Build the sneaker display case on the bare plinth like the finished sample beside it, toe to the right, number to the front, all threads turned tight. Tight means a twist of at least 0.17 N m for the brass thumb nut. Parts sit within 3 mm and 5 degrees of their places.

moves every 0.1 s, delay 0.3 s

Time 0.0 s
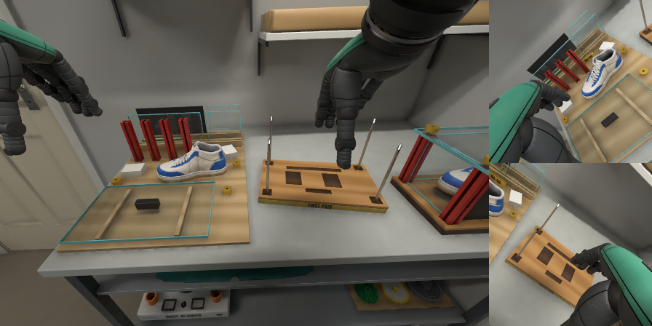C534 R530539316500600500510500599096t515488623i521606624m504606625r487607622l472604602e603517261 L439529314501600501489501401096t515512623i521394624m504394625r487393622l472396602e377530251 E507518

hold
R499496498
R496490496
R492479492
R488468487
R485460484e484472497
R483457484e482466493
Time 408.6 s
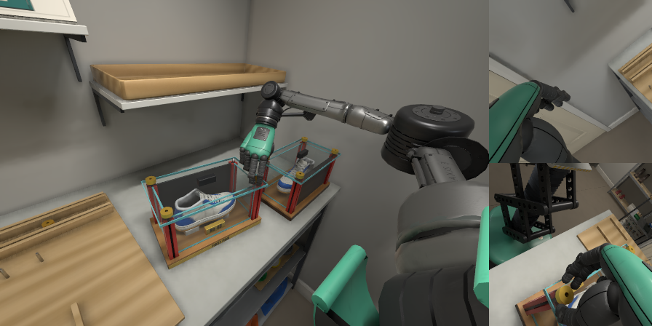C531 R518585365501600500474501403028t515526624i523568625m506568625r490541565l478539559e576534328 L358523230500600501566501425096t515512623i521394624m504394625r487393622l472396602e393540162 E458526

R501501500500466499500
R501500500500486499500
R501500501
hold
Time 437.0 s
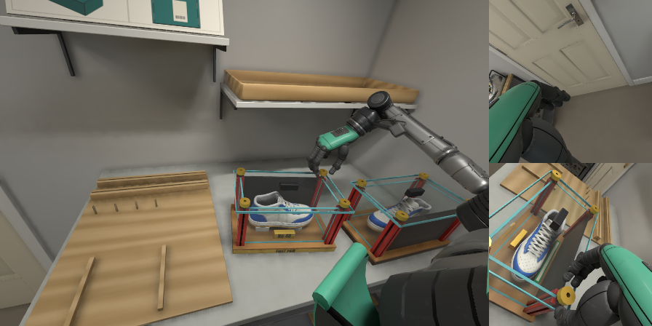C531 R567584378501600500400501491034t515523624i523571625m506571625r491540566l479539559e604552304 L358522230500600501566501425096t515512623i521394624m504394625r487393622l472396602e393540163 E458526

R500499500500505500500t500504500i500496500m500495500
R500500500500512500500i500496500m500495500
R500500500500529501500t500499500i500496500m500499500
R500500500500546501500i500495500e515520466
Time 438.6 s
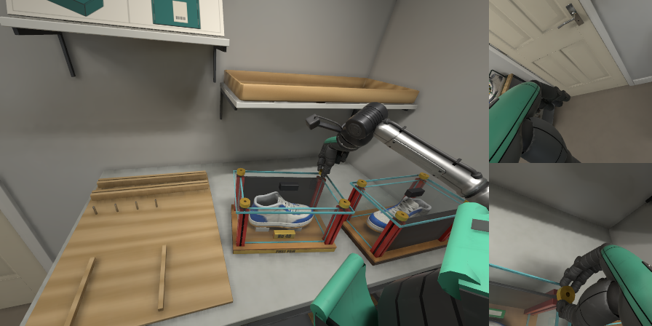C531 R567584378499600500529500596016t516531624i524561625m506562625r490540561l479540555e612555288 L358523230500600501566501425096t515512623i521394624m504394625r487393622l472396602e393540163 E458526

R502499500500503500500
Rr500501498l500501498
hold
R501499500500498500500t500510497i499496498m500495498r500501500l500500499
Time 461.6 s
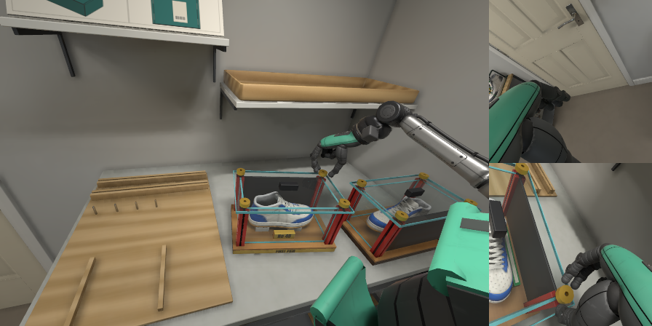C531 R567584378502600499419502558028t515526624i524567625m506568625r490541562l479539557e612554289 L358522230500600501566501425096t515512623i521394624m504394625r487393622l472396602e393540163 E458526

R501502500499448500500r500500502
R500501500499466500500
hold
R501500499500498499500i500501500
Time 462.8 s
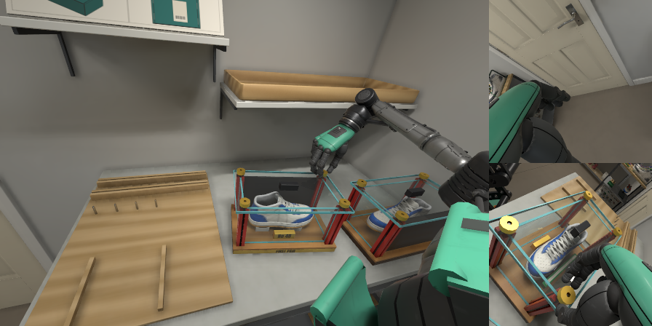C531 R568584378501600499410501457028t515526624i524568625m506568625r490541566l479539559e599546311 L358522230500600501566501425096t515512623i521394624m504394625r487393622l472396602e393540162 E458526

R500500500501506500500t500498501i500497501
R500500500501513500500t500498500i500496500
R500500500500529500500i500494500e515513478
R500500500500545501500t501506499i499497499m500498499
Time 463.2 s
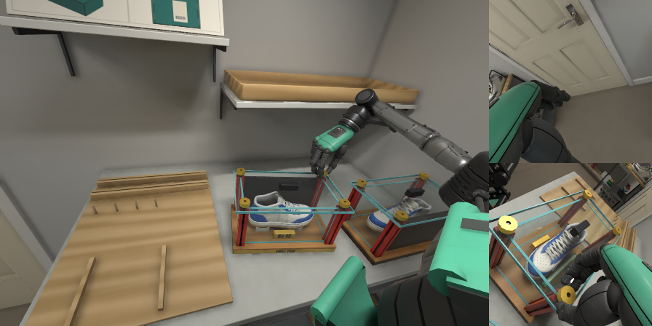C531 R567584378501600499409501459021t515529624i524565625m506564626r490541566l479539559e599546311 L358522230500600501566501425096t515512623i521394624m504394625r487393622l472396602e393540163 E458526

R500500500501554501500t501514497i499494498m500494498r500500498l500500499
R500499501501556500500t502522494i498491496m500491497r500500497l500500497
R499499501501557500500t502521493i498489496m500490497l501500497e517512460
R499499501501557501500m500490496r500500497
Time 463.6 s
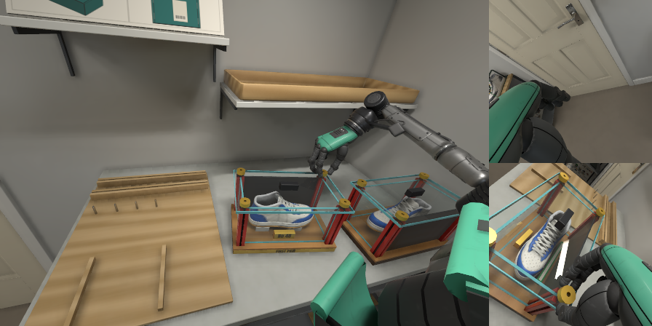C531 R567585378501600499400501494021t515528624i524561626m506566625r490541566l479539559e605550303 L358522230500600501566501425096t515512623i521394624m504394625r487393622l472396602e393540163 E458526

R500499502501557501500t502520493i498489496r500500497l501501498
R500499502500556501500l500500498e507493482
R500499502500556501500r500500497l500500498
R500499502501557500500l500500498e499493506
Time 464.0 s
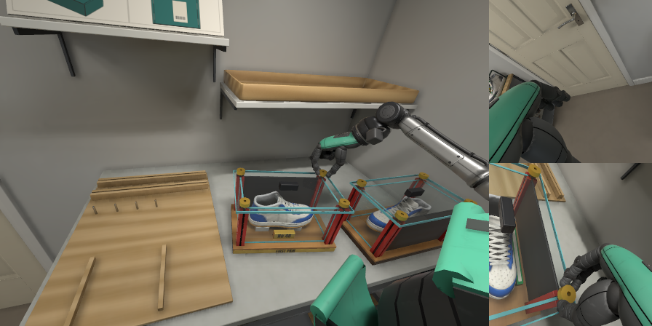C531 R567585378501600499425502566016t515532624i524561625m506564625r490540563l479539556e612555287 L358522230500600501566501425096t515512623i521394624m504394625r487393622l472396602e393540163 E458526

R500499502501557500500r500500497l500501498
R501499502500557500500
R501499502500557500500
R501499501500554499500i498491497r499501498l500501498
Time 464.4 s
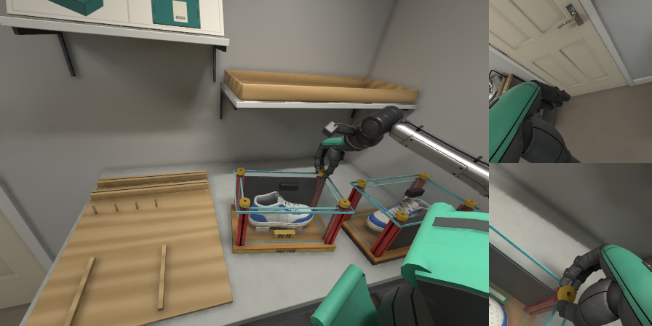C531 R567585378500600499492501600016t515532624i524560625m507563625r490540560l479540554e614551283 L358522230500600501566501425096t515512623i521394624m504394625r487393622l472396602e393540163 E458526

R502499501500536499500
R502499500499516499500
Rt503521492m499491496r500502499
hold
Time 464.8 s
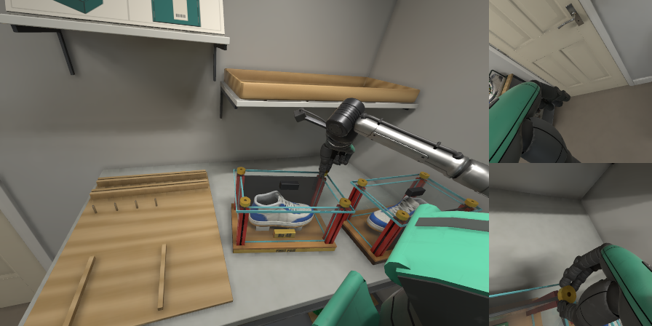C531 R567584378500600501563500578016t514531624i524560625m507563625r490541557l479541552e610547295 L358522230500600501566501425096t515512623i521394624m504394625r487393622l472396602e393540163 E458526

hold
R502499500499499500500t502511497i499496499m500495498
R502498500499496500500t500500501i500499500m501500500r500499500
R502497500500489500500t500499500i500501500m500501500e504506493
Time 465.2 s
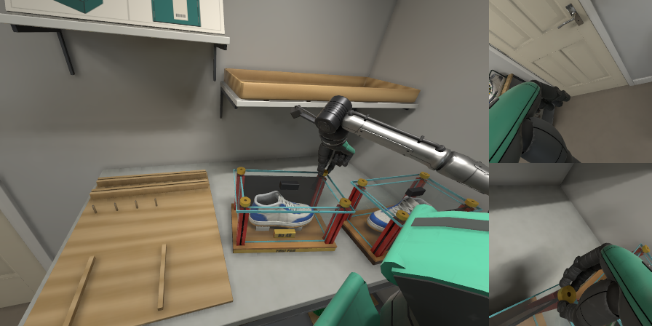C531 R567584378500600501573499569016t514531624i524560625m506563625r490542556l478542551e608546299 L358522230500600501566501425096t515512623i521394624m504394625r487393622l472396602e393540163 E458526

R501497500499481500500t500499500i500502500m500502500
R501498499499467500500t500499499i500503500m500503500
R501500499499454500500t500499499i500503500m500504500
R501500499500447500500t499497499i500504500e512509466
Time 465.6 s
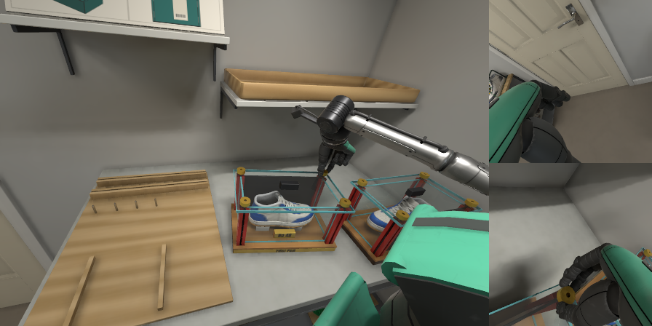C531 R567584378500600501568499573019t515529625i525560625m507564625r490542556l478542551e609547297 L358522230500600501566501425096t515512623i521394624m504394625r487393622l472396602e393540163 E458526

R500500499500445500500m500501500
R500501499500445500500i500504500r500499502l500499501e504511483
R500500500500444500500r500499503l500499503
R501500500500444501500t501500500r500499507l501497504
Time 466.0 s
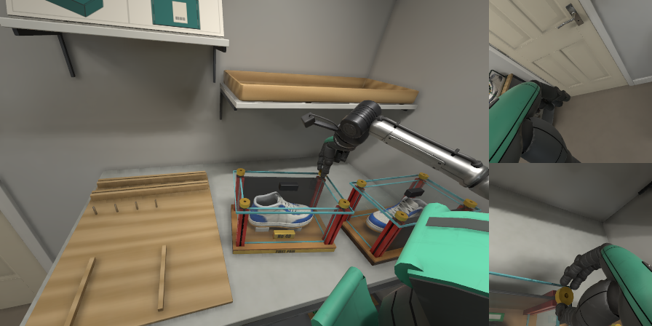C531 R567584379500600500519500598024t515527624i524564625m506568625r490542556l478542551e613550287 L358523230500600501566501425096t515512623i521394624m504394625r487393622l472396602e393540163 E458526

R501499500500444501500i499501500m500501500l501499506e493505519
R501500500499445501500t501501501l500500504
R500500500499445500500r500500502l500500503
R500501500500445500500r500500502l500500502
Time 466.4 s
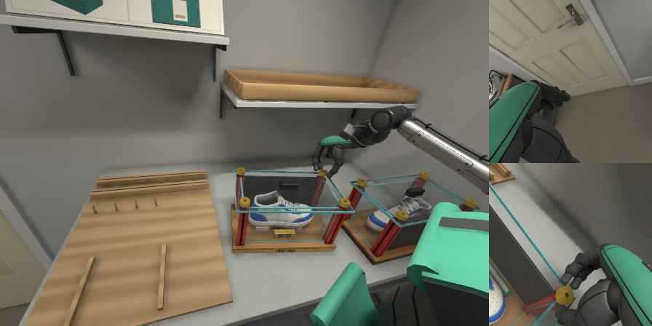C531 R567584378501600499446501584028t514525624i524568625m507568625r490541559l478540553e614553284 L358522230500600501566501425096t515512623i521394624m504394625r487393622l472396602e393540163 E458526

R500500499500444500500r500500502
R500501499500445500500r500500502l500500502
R500502499500448500500
R500501500500466500500
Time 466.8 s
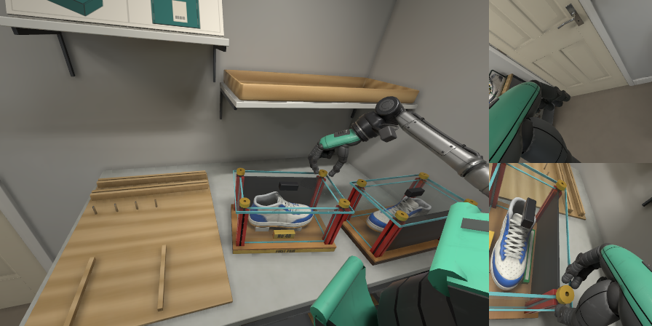C531 R567584378501600499403501524028t515525625i523568625m507568625r490540564l478539558e609552296 L358522230500600501566501425096t515512623i521394624m504394625r487393622l472396602e393540162 E458526

hold
R501500500500498499500
hold
hold
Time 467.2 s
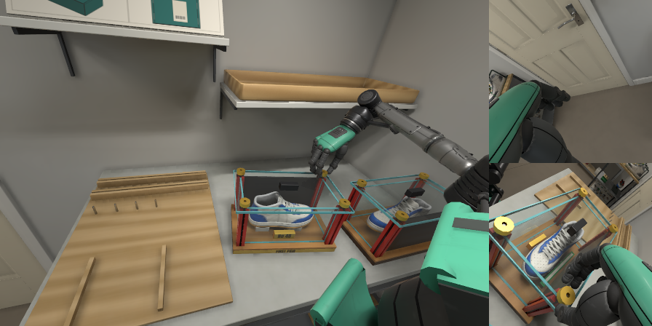C531 R567584378500600500409500459028t515526625i523568625m507569625r490540566l478539560e600546310 L358522230500600501566501425096t515512623i521394624m504394625r487393622l472396602e393540162 E458526

Rt500506500i500496500m500496501
R501499499500501499500
Ri500495500m500496500
R501499499500502499500t500500499i500495500m500494500
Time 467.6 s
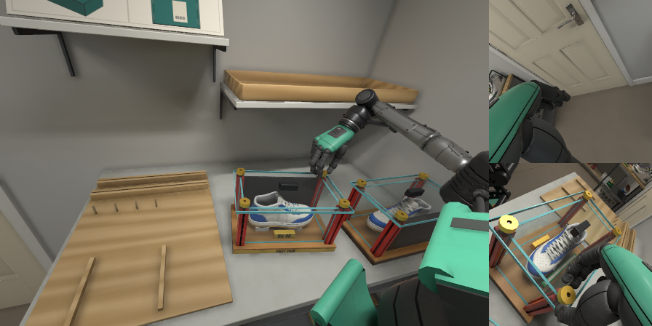C531 R567585378501600500409500458028t515526625i523568625m507569625r490540566l478539560e599546311 L358522230500600501566501425096t515512623i521394624m504394625r487393622l472396602e393540163 E458526

R500500500500506500500i500495500m500499499
R500500500500513500500t500503499i500499500m500499499
R500500500500529500500t501512498i499498499m499496498r500500499l501500499e515511479
R500500500500545500500t502520495i499495498m499492497r500500497l501500497
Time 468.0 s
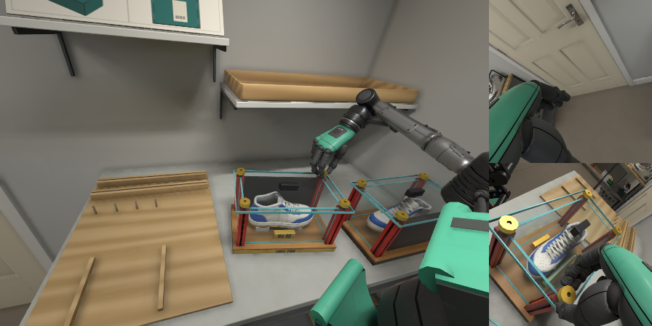C531 R568584378502600500409501459020t515529625i524563625m507565626r490540566l478539560e599546311 L358522230500600501566501425096t515512623i521394624m504394625r487393622l472396602e393540162 E458526

R500500500501554500500t502517495e524521458
R500499501501556500500i499493497r500500497
R499500501501556501500t502515495i499492497m500491496r500500497l501500497
R500500501501557501500t502517494i498491497m500490496
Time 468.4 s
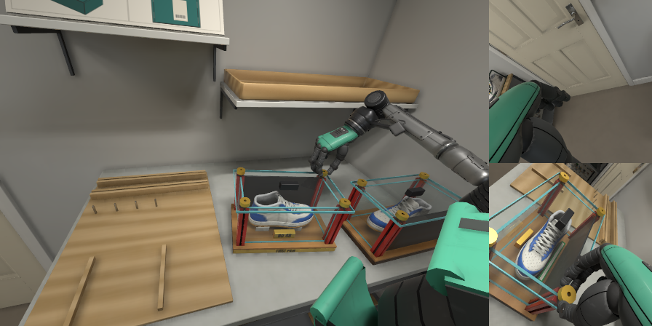C531 R568584377502600499400502494017t515532624i523562625m506564625r490540565l479539559e605549303 L358522230500600501566501425096t515512623i521394624m504394625r487393622l472396602e393540163 E458526

R500500502501557500500t502519493i498490497m500489496r500500497e511499471
R500500502501557500500t502520493r500500497l500500498
R501500502501556500500t501520493l500500498e503492493
R501500502501554500500t501521493r500501498l500500498
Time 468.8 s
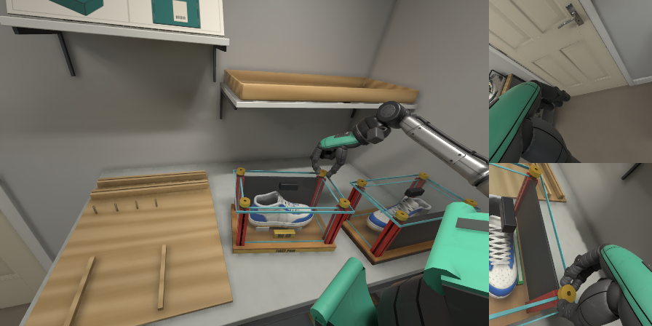C531 R567585378502600499424502565016t515532624i524562625m506564625r490540561l479539555e613553287 L358522230500600501566501425096t515512623i521394624m504394625r487393622l472396602e393540163 E458526

R501499502501543500500
R501500500500483500500e500505497
Rr499501499l500501499
R502500500
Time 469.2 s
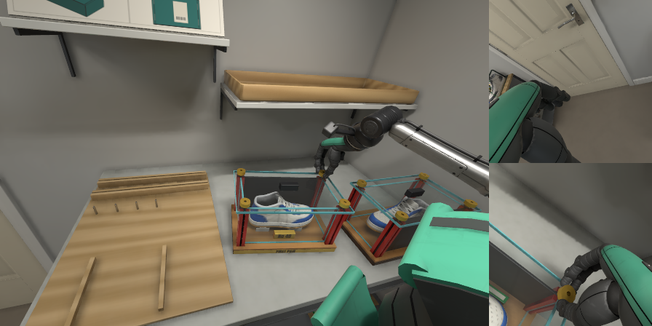C531 R567585378501600499490501600016t516532624i524562625m507564625r491540558l479539553e614551283 L358523230500600501566501425096t515512623i521394624m504394625r487393622l472396602e393540163 E458526

hold
Rr500501499l500501499
R501500501499505500500
R502500501499514500500
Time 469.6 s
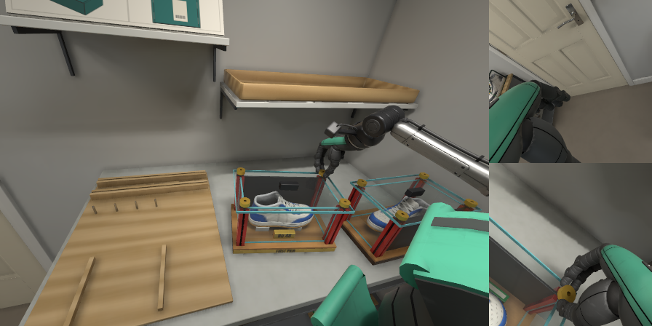C531 R567585378501600499476501597016t516532624i524562625m506563625r490541557l479540552e614551282 L358522230500600501566501425096t515512623i521394624m504394625r487393622l472396602e393540163 E458526

R502500502500525500500
R503500502500535500500
R503499502500541499500e494494520
R503500502500544499500
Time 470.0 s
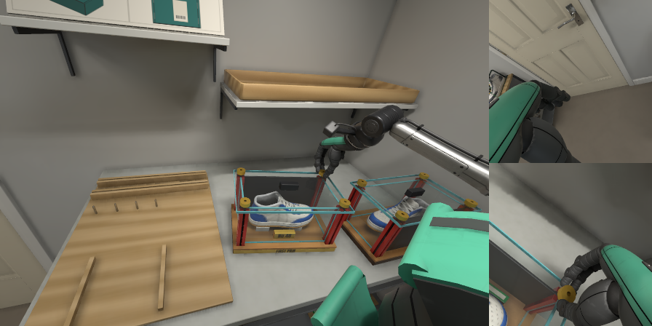C531 R567585378501600499484501599016t515532624i524562625m507564625r490542556l478541551e614551283 L358522230500600501566501425096t515512623i521394624m504394625r487393622l472396602e393540163 E458526

R503500501501545499500
R503499501501545499500
R503499500500537499500
R503499500500521499500
